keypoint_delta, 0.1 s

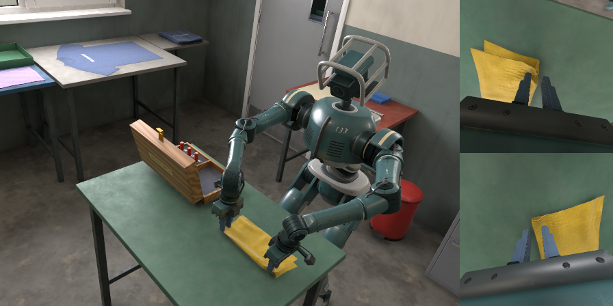R 76 948 1015, -1 100 0, 73 1 69, 20. L 233 945 840, -14 98 16, -73 1 -68, 20. Base. Camera 988, 5 53 85, 100 -10 0

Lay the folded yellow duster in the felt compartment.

R502482491498500499493500504 L507476496 B500500500
